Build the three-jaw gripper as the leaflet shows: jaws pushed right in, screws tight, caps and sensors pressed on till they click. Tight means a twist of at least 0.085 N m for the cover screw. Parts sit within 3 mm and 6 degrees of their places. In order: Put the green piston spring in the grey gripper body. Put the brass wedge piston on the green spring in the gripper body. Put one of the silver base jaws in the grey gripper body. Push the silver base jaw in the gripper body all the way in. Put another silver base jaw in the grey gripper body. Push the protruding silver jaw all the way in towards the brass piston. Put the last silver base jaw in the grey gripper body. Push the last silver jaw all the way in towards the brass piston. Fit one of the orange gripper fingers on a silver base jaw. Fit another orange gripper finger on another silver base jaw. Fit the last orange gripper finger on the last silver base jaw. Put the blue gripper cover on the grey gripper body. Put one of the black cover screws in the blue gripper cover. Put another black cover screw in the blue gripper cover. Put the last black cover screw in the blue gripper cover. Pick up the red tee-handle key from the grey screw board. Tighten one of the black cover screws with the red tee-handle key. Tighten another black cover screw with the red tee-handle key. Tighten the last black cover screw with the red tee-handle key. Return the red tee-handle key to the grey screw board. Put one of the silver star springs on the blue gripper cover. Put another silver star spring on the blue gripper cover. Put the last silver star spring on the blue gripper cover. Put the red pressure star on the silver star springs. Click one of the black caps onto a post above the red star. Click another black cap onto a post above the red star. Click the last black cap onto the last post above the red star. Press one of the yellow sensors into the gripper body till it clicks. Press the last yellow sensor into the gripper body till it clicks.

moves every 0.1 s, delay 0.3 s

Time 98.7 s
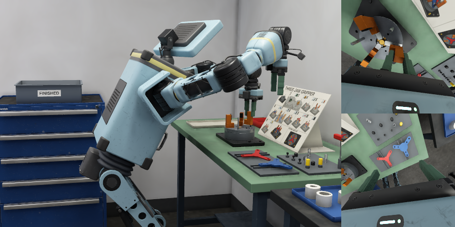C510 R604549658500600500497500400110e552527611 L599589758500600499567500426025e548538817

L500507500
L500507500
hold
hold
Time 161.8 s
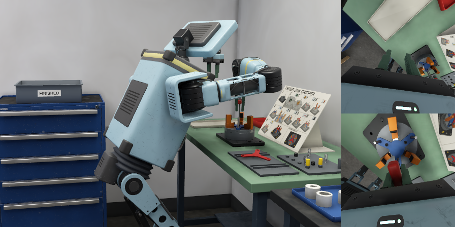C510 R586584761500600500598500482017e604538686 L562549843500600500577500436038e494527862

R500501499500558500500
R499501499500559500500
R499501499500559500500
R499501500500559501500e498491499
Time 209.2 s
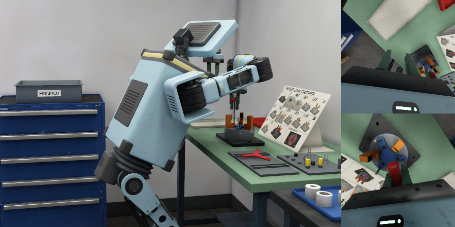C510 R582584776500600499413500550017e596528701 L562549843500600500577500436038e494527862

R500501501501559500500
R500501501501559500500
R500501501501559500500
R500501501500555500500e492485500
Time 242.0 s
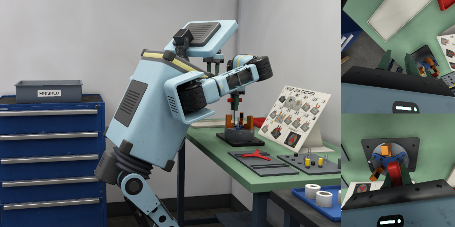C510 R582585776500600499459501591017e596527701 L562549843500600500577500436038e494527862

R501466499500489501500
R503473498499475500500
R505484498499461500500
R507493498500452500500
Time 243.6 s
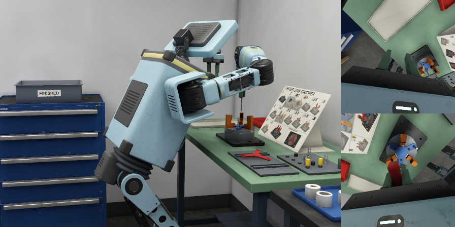C510 R591568773499600500466499406017e598532699 L562549843500600500577500436038e494527862

R507500497500446500500e501499497
R507500498500447500500e498484494
R507500498500449499500e498484494
R506504498500454500500e501498495
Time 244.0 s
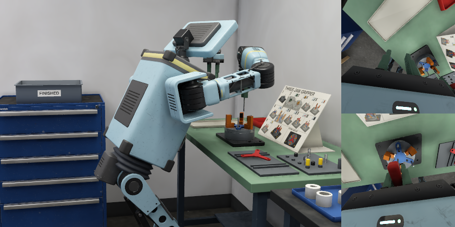C510 R594568772499600500536500407017e599534698 L562549843500600500577500436038e494527862

R505510498500462500500e503506498
R504518499500475500500e504511499
R502525500500487500500
R501522500500495500500
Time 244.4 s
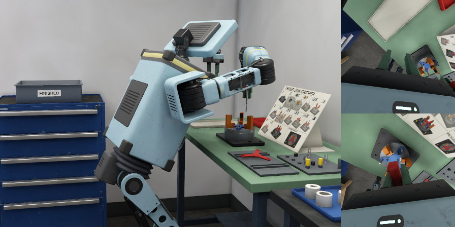C510 R596569772499600499588500453017e599530696 L562549843500600500577500436038e494527862

R500515500
R500509500
R500504500500500500500
hold
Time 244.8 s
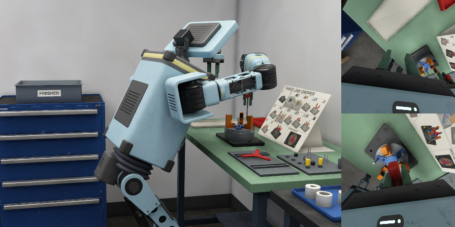C510 R597579771499600499595500470017e601535695 L562549843500600500577500436038e495527862

R500500500
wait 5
R499503500
R499507501500499500500
R500507501
R500505500
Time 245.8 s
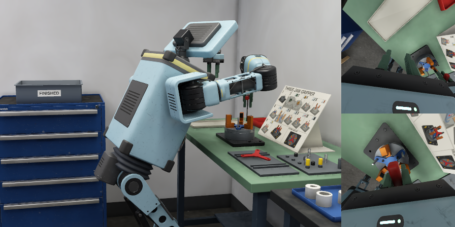C510 R597580771499600500595500470017e601537695 L562549843500600500577500436038e495527862

R500505500
R500505500
R500503500
hold
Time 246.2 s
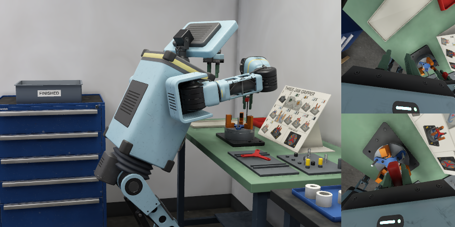C510 R597583772499600499596500471017e601538695 L562549843500600500577500436038e495527862

hold
R500502499500523500500
R500502499500546500500
R499502499500555500500
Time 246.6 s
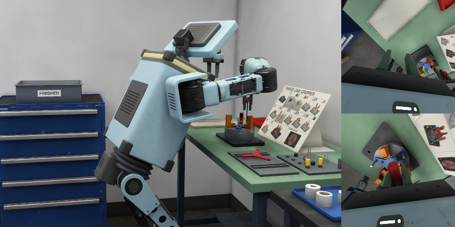C510 R597584772500600500596500471017e601539695 L562549843500600500577500436038e495527862

R499502500500556500500
R499502500500557500500
R499502500500557501500e499493499
R499502500500556501500
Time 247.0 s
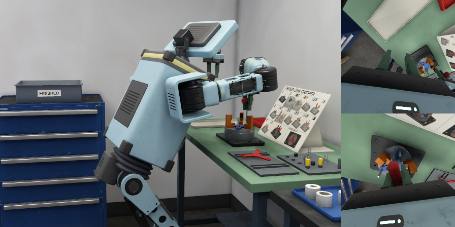C510 R597584771500600500559500420017e601538695 L562549843500600500577500436038e495527862

R499502500500556500500
R499502500500556500500
R499501500500556500500
R499501500500556501500
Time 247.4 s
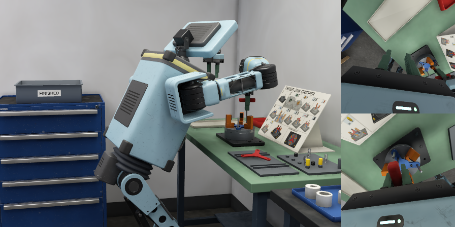C510 R597584771500600500480500402017e601535694 L562549843500600500577500436038e495527862

R499501501500556501500e497490500
R499501501500555500500
R499501501500555500500
R500501501500555500500
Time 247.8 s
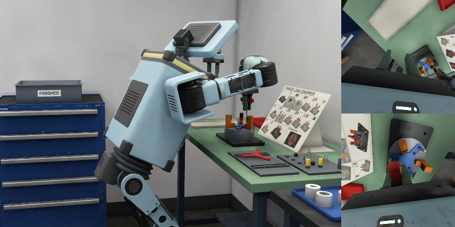C510 R596584772499600500409499458017e600531694 L562549843500600500577500436038e495527862

R500501501501555501500
R500501501501556500500
R500501501500556500500
R500501501500555500500
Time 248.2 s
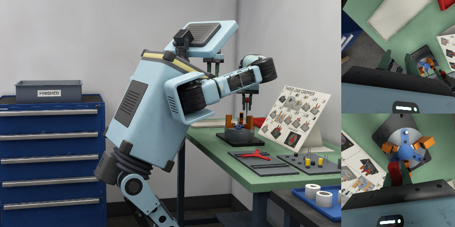C510 R596584772500600500408500539017e599528695 L562549843500600500577500436038e495527862

R500501501501555501500e496489500
R501501501501555501500
R501501501501555500500
R500501501500556500500
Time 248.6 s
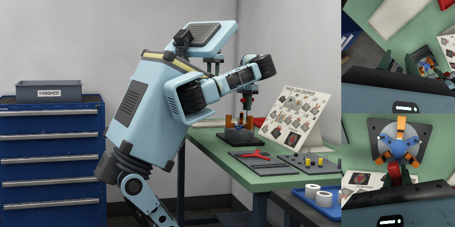C510 R597584772500600500467500594017e597524695 L562549843500600500577500436038e495527862

R500501500500555500500
R501501500501555500500
R501501500501552500500
R500501500500533500500
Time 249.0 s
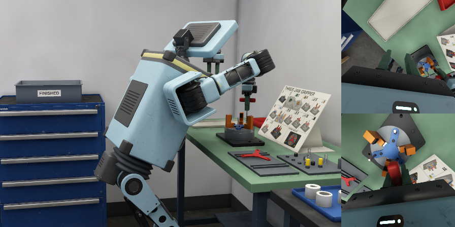C510 R597584772500600499538501593017e596521695 L562549843500600500577500436038e495527862

R500501501
hold
hold
R500496500501497500500
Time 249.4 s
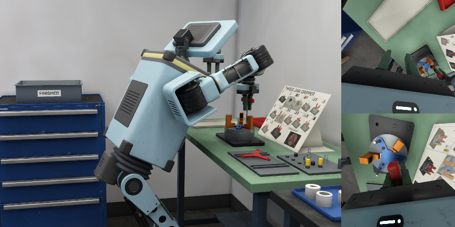C510 R597584772500600499583500555017e594517696 L562549843500600500577500436038e494527862

R500492500501493500500
R501491501501489500500
R501495501500483500500
R500499500500468500500e502503501
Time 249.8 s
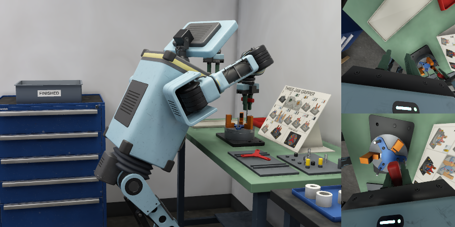C510 R597583772500600500582500557017e593517696 L562549843500600500577500436038e494527862

R499500500500453500500
R499500500500447500500
R499501501499446500500
R499500500499446500500
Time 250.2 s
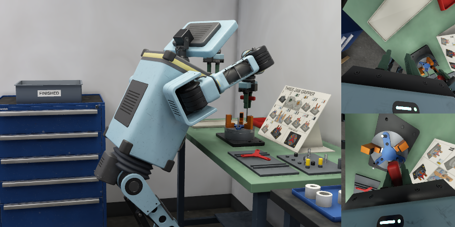C510 R597581772500600500555500583017e594517695 L562549843500600500577500436038e494527862

R499500500500446500500
R500500500501445500500
R499500499500445500500
R499500499500446500500
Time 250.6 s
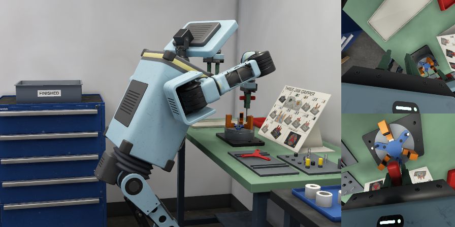C510 R596581772499600499477500597017e596522695 L562549843500600500577500436038e494527862

R499500500500446500500e502506500
R500500500500445500500
R500500499500445499500
R500500499500445500500
